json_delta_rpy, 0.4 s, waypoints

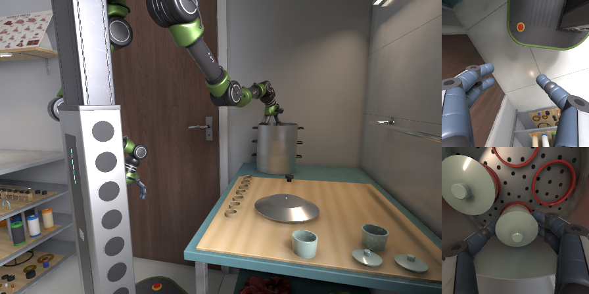R 759 -115 1007, 0 1 -100, -98 19 1, 48, tips 0 -33 145, 12 32 147, -12 33 147. L 107 220 711, 15 0 -99, -99 0 -15, 64, tips 0 41 145, 12 -40 146, -12 -40 146. Base. Camera -374 -878 1163, 69 70 -18, 71 -70 -1

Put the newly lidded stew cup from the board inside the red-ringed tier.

{"right": {"position": {"x": -1.3, "y": -1.8, "z": 27.1}, "rotation": {"roll": -0.7, "pitch": 0.1, "yaw": -0.1}, "grip": 0.49, "thumb": {"thumb_x": 0.0, "thumb_y": -8.3, "thumb_z": 0.1}, "index": {"index_x": 0.0, "index_y": 7.1, "index_z": 0.4}, "middle": {"middle_x": 0.0, "middle_y": 7.2, "middle_z": 0.4}}, "left": {"position": {"x": -0.2, "y": -0.2, "z": -0.5}, "thumb": {"thumb_x": 0.0, "thumb_y": -0.7, "thumb_z": 0.0}, "index": {"index_x": 0.0, "index_y": -0.2, "index_z": -0.1}, "middle": {"middle_x": 0.0, "middle_y": -0.1, "middle_z": -0.1}}}
